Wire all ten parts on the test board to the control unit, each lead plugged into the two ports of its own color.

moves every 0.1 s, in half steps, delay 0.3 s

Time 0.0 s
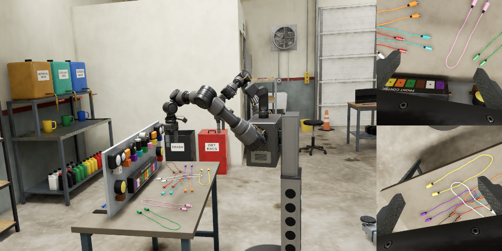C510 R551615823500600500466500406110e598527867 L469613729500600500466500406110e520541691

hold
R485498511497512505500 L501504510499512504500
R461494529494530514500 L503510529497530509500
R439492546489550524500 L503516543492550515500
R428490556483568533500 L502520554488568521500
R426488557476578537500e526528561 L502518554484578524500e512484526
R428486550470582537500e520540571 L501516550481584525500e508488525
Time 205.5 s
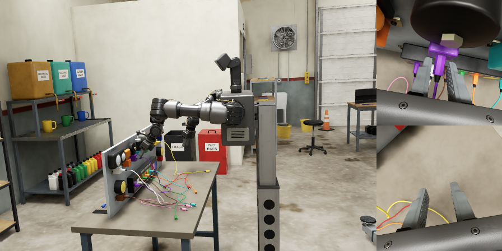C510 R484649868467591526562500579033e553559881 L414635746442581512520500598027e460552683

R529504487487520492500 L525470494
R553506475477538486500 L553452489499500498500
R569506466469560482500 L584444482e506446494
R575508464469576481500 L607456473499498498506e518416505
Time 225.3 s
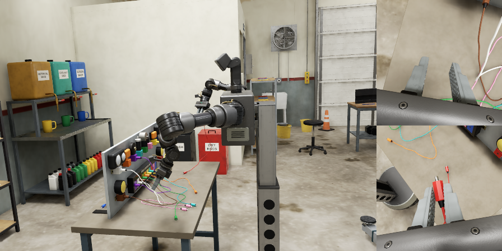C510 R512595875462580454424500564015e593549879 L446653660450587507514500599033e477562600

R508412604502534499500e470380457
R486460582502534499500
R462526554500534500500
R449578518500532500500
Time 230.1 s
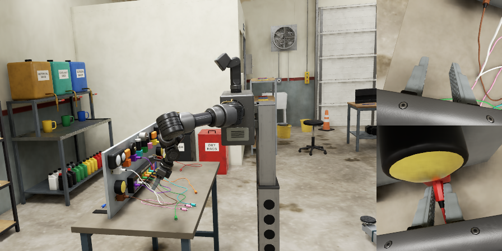C510 R441676881442581512520500598015e539595871 L446653660451587507514500599033e477561600

hold
hold
R502498499 B500500500
hold
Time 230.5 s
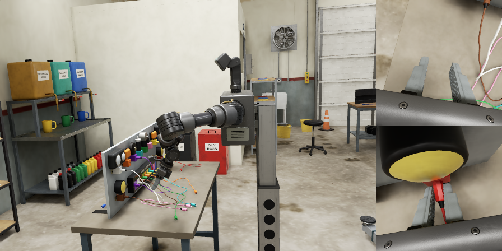C510 R441676881442581512520500598015e539595871 L446654660450587507514500599033e477562600

hold
hold
R500500500
hold
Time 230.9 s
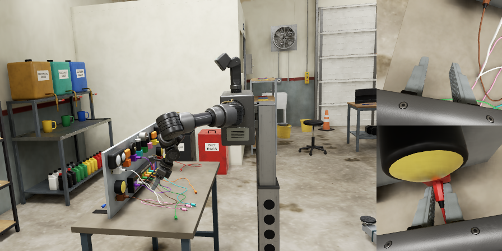C510 R441676881442581512520500598015e539595871 L446653660450587507514500599033e477561600

hold
hold
R500500500500500500512
hold
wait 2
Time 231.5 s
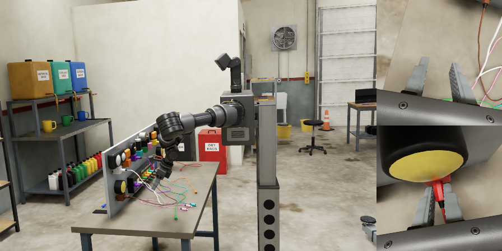C510 R441676881442581512520500598015e539595871 L446653660450587507514500599033e477561600

hold
hold
R506494498
R526472496
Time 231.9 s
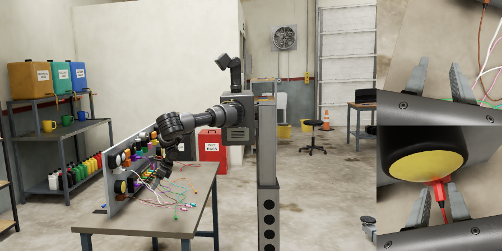C510 R441676881442581512520500598027e539595871 L446653660450587507514500599033e477561600

R550454493500492500500
R572456490500462500500
R581478485500430500506
R579500485498410501500
R570514484498404501500
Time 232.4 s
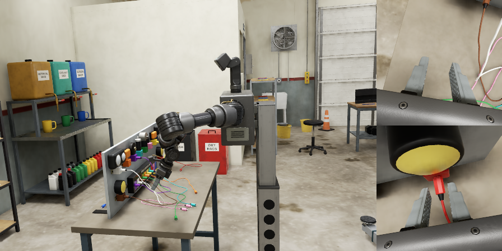C510 R445671881442580511519500598027e544592874 L446654660451587507514500599033e477561600

R561522487498406501500
R557526488498410501500
R554528485498414501500
R553530483498420501500
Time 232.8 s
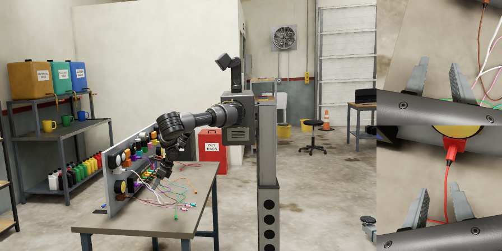C510 R461670878444580480466500594033e554585878 L447653660450586507514500599033e477561600

R542534480500432500500e406504467
R531536480500444500500e414504466
R514534479500460500500e436506470
R504528480500478500500e464510480
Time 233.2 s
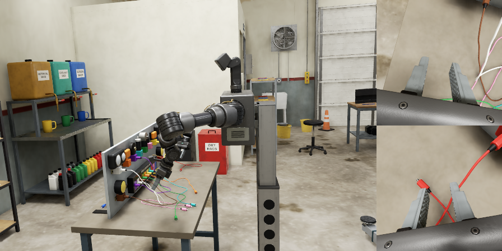C510 R471675875461580454423500564033e542586875 L446653660450587507514500599033e477561600

R500518487502490499500e482508489
Re494504495
hold
hold
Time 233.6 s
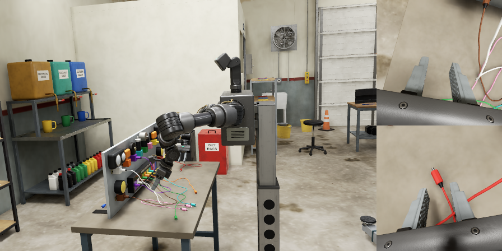C510 R475682871479579443406500534033e529587869 L446654660450587507514500599033e477561600

R499502496499498498494
R494516489499486498500e467514475
R490532480500474500500e444528457
R488544470500466500500e441540447
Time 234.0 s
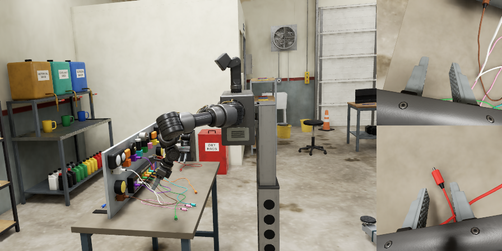C510 R476683871480580443405499532033e528588869 L446653660450587507514500599033e477561600

R493548464500466500500e455544449
R498542467500478500500e477536467
R500530479e493522483
R501518491e500512494
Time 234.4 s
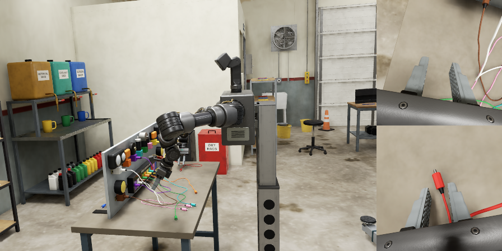C510 R474688867489580441402500518027e520593862 L446653660450587507514500599033e477561600

R501506496500500500481e502504499
hold
hold
hold
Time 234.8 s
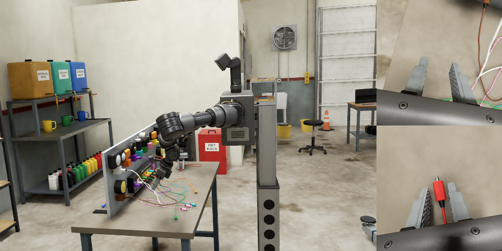C510 R474694862495580440400500508027e517598857 L446653660450587507514500599033e477561600

hold
hold
R501496502
R500472500
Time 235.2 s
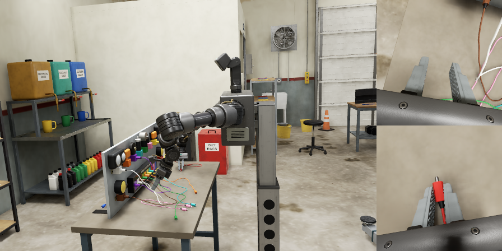C510 R474695862495580440400500508015e517598857 L446653660450587507514500599033e477562600

R500444500502502499500
R504414501508508498500
R511400496513516494500
R522390491518526492500
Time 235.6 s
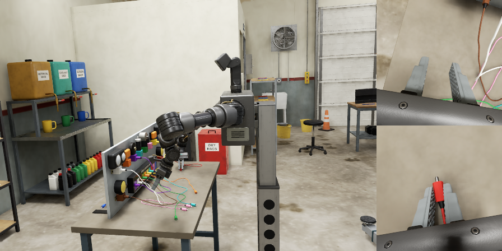C510 R474694862495580440400500508014e517596859 L446653660450587507514500599033e477562600

R534388483524536488500
R544392474526546488500
R547396462524554488500
R539416444518556490500
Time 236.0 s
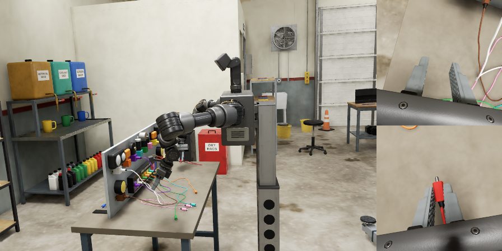C510 R475675861492585448402502519014e528574872 L446654660450587507514500599033e477562600

R524436430515556493500
R507458416511554494500
R493474412510554497500
R484488411506554498500e455490491
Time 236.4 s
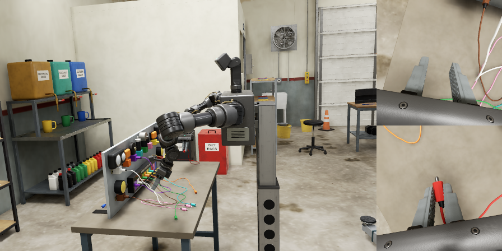C510 R484655855483593466414503552014e551562881 L447653660450587507514500599033e477562600

R480496410503554503500e434490483
R478500410500552506500
R474502412499552509500
R465504417499550511500
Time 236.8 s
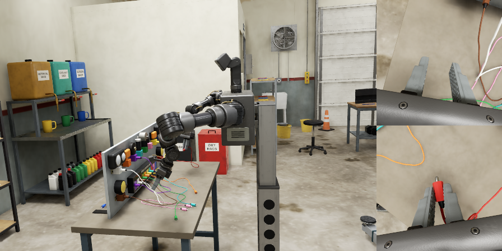C510 R484649838475595481439500579014e550560880 L446653660450587507514500599033e477561600

R453512418498552515500
R427524429498554520500
R402536443495556525500e375526418
R379542469495552531500
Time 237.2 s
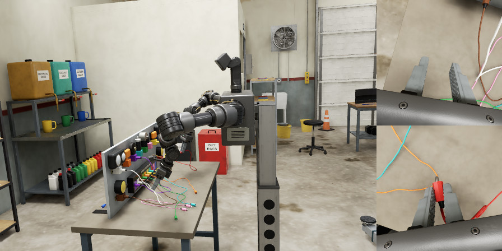C510 R478649821465593492471497596014e532560875 L447653660450587507514500599033e477561600

R368542493498544532500
R366538515499530523500
R371536524498514513500e471530469
R404552522e481532474
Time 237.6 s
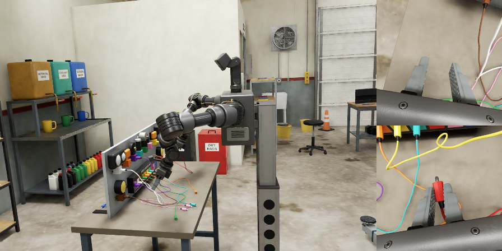C510 R460655809450587505507498600014e508565860 L446653660450587507514500599033e477561600

R440570517
R476570510
R492556507
R500532506
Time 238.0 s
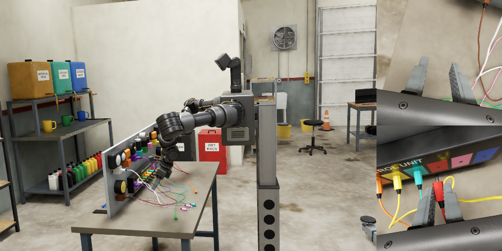C510 R436664812442581512520500598014e501573852 L446653660450587507514500599033e477562600

hold
hold
hold
hold
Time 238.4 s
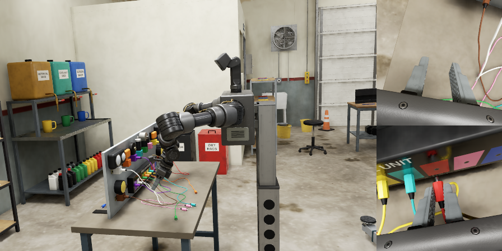C510 R433675812442581511520501598014e501580849 L446653660450587507514500599033e477561600

R492500502501502502500
R484500503501502504500
R480500504
R480500504
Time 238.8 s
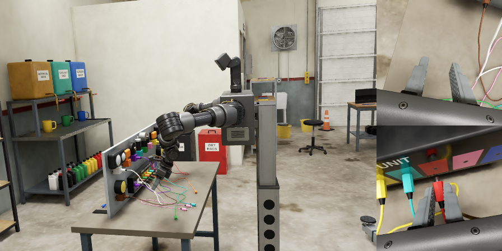C510 R433675813442581511520500598014e501580850 L446653660450587507514500599033e477561600

R482500504
R480498504
R471498507501500504500
R464498507502500508500
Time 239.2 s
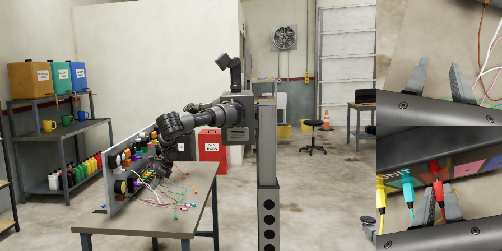C510 R429676814441580512521500598014e500581848 L446653660450587507514500599033e477561600

R463498510
R469498508
hold
R473498507
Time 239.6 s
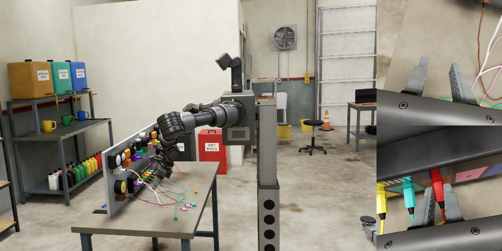C510 R428676814441580512520500598014e499581847 L447653660450586507514500599033e477561600

R487498504499502504500
R501500502501502502500
R504500499
hold
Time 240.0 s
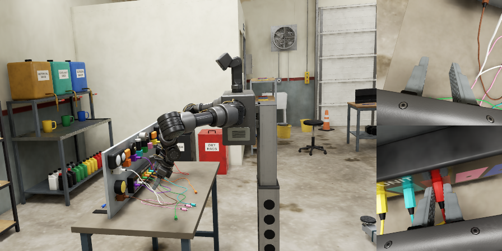C510 R427676814441580512520500598014e499581847 L447653660450586507514500599033e477561600

hold
R502500499497500499513
hold
R502498499500500500500
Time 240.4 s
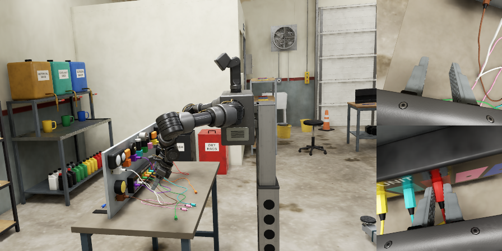C510 R427676814441579513520499598014e499581848 L446653660450587507514500599033e477561600

hold
R504494499 L503496501
R518474496 L502482506500498500500
R532448490e509466520 L502464514498494501500
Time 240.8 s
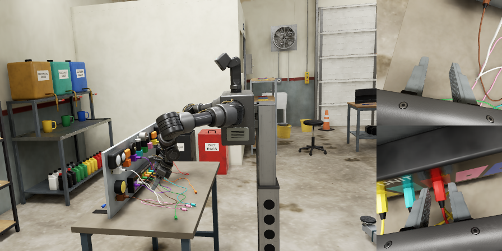C510 R428676814441580513520500598027e499581848 L446653660450587507514500599033e477561600

R543414476499500504500e507446521 L504448520499490503500
R545392465500498508506 L505438523497486505500
R538376454502498514500 L505434523495482506500
R530370449503498516500 L504432526495480506500e454410615
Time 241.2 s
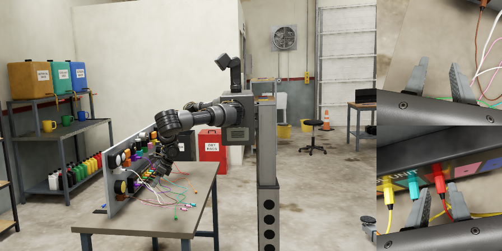C510 R431671813441580513521500598027e500578850 L447650661450587506513500599033e475559602

R522370445504498520500 L504428526494476508500e462392638
R518372444504498520500e452408440 L504424526494474508500e482372657
R518378444505498522500e445378411 L505414530493470513500e503360677
R517382448504498520500e448346380 L506404532494466514500e535356684
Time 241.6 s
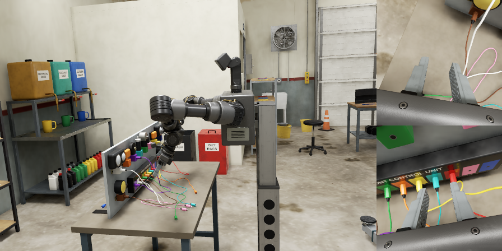C510 R439648805434574512519501598033e500566851 L448638666447585499502502600033e467545619

R519380448504498520500e462320346 L509390535493460519500e560364676
R521374447504498520500e488306317 L510382537494458521500e581378651
R522370445506498519500e523308300 L511380541495462525500e602384631
R522370445506500519500e550336321 L511384541497466524500e610398604
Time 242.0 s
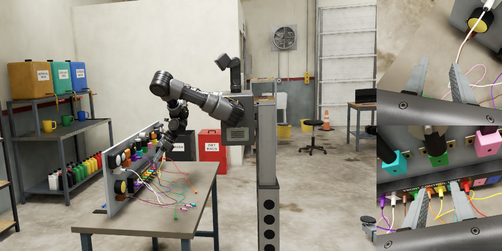C510 R443621793423563512516501599033e490544836 L449619673441579483479505598033e467519651

R522380449505500515500e569368361 L511396536498474520500e598422566
R520396456504500511500e578394402 L508410533498480513500e577442532
R513418467502500508500 L505432528499488509500
R509442474 L501452523499494504500
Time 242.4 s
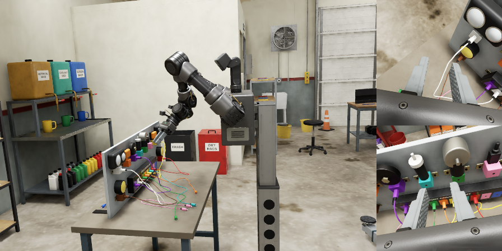C510 R447596782415551513515500599033e493508801 L451595680436568465454502589033e486495678

R503468484 L500474513
hold
hold
L497500499
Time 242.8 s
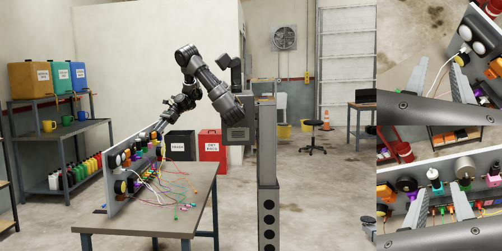C510 R450582776413547513515500599033e506491788 L452583685435565460448500585033e498486683

hold
B500500501
B500500506
B500500512
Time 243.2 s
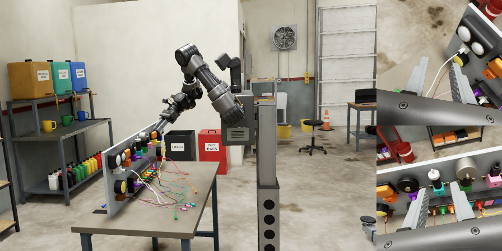C510 R450580775413548513515500599033e507490788 L452582686435565460448500585033e499485682

B500500520
B500500526
R499500496 B500500533
L501500497 B500500539
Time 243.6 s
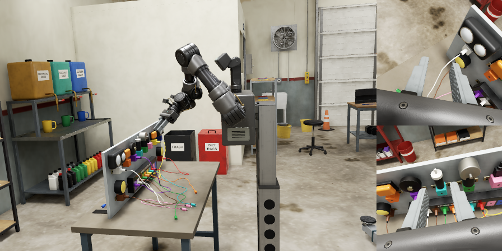C510 R449580773413547511513500599033e506490787 L452582683436565458446500584033e499485681

B500500545
B500500550
L501500497 B500500555
R501500497 B500500561
